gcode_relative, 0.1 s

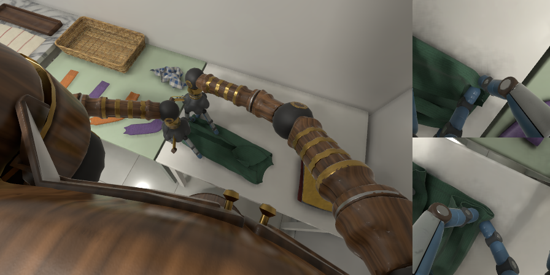R 555 270 19, -5 1 -100, 92 -38 -5, 9, tips 0 -19 177, 146 0 158, 0 9 179, -146 0 157. L 410 295 19, 6 -1 -100, -92 39 -6, 3, tips 0 6 179, 142 0 161, 0 -16 178, -146 0 157. Base. Camera 90 26 916, 38 15 -91, 37 -93 0

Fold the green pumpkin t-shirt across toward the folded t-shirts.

T1 G91 G1 X-0.6 Y0.0 Z-0.6 A0.0 B0.0 C0.0 S5.7
T1 M100 (middle) 0.0 -2.1 1.2
T2 G91 G1 X0.0 Y0.0 Z0.0 A0.0 B0.0 C0.0 S0.4
T2 M100 (thumb) 0.0 -2.2 -2.8
T2 M100 (index) -1.3 0.0 0.8
T2 M100 (middle) -0.1 7.2 -2.8
T2 M100 (ring) 1.0 0.0 0.8
